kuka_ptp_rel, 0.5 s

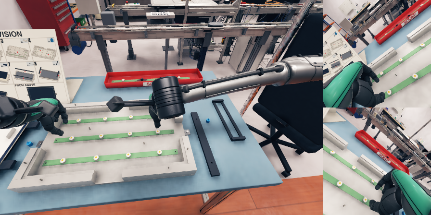R joints 104 35 -104 127 50 -82 98, 430 -30 80, 3 0 -100, 100 0 3, 16, tips 15 25 124, 15 69 126, 7 44 74, -10 40 66, -21 39 59. L joints 63 87 -64 136 51 -62 58, 432 266 81, 3 -1 -100, -100 0 -3, 16, tips 15 -25 125, 15 -68 125, 7 -44 74, -9 -40 66, -22 -39 60. Torso joints 259. Base. Head -6 40. Camera 131 -11 446, 69 -8 -72, -10 -99 1

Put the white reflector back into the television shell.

R: PTP_REL {A1 0.01, A2 0.26, A3 -0.03, A4 0.17, A5 -0.06, A6 0.09, A7 -0.03}
R: GRIP(15.6)
L: PTP_REL {A1 0.05, A2 -0.17, A3 0.04, A4 0.10, A5 -0.10, A6 -0.29, A7 0.12}
SET_base({forward -2.2, left 54.6, turn_left -0.08})
